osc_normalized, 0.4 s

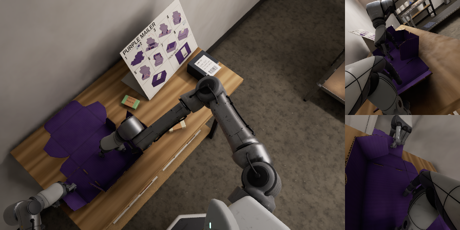R 631 -33 18, 1 1 -100, 55 83 1, 52, tips 11 3 133, 16 95 135, 7 47 78, -11 44 70. L 631 222 24, 0 -16 -99, -1 99 -16, 24, tips 15 -23 122, 17 -78 124, 7 -47 80, -11 -43 72. Base. Camera 170 115 1303, 27 -33 -90, -74 -67 2

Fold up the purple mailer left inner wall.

[0.000, 0.000, 0.000, 0.000, 0.000, 0.000, 0.07, 0.000, 0.000, 0.000, 0.000, 0.000, 0.000, 0.000, 0.000, 0.000, 0.000, 0.000, 0.000, 0.004, -0.078, 0.018, 0.000, 0.000, 0.000, 0.69, 0.005, -0.030, 0.000, 0.003, 0.042, 0.000, 0.000, 0.000, 0.000, 0.000, 0.000, 0.000, 0.000, 0.000, 0.000]
